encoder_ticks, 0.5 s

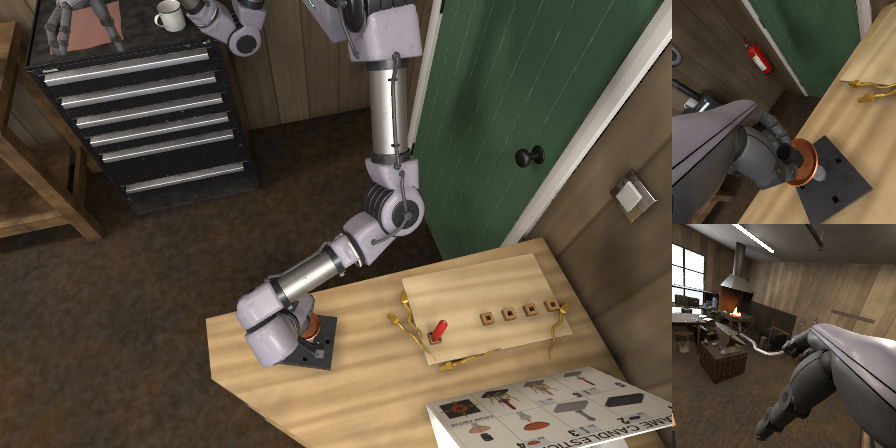R joints 17 5 135 38 -90 12, 503 -147 538, 22 52 -83, 88 26 40, 96, tips 15 -12 123, 26 105 124, 5 106 125, -16 106 122, -40 102 103. L joints 3 35 77 63 -109 -131, 302 454 163, 0 -1 -100, 59 81 -1, 25, tips 15 -27 124, 22 -67 125, 5 -66 125, -12 -43 56, -28 -40 51. Torso joints 755. Base. Camera 354 775 1100, -21 -48 -85, -91 42 -1
2241,2104,3584,2482,1023,2183,96,15,-12,123,26,105,124,5,106,125,-16,106,122,-40,102,103,2087,2447,2930,2765,811,563,25,15,-27,124,22,-67,125,5,-66,125,-12,-43,56,-28,-40,51,755,0,0,2048

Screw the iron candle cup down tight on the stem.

2241,2104,3584,2482,1023,2183,96,15,-12,123,26,105,124,5,106,125,-16,106,122,-40,102,103,1902,2591,3040,3034,1209,991,37,15,-20,124,23,-74,125,5,-72,125,-12,-42,61,-28,-39,55,754,0,0,2048
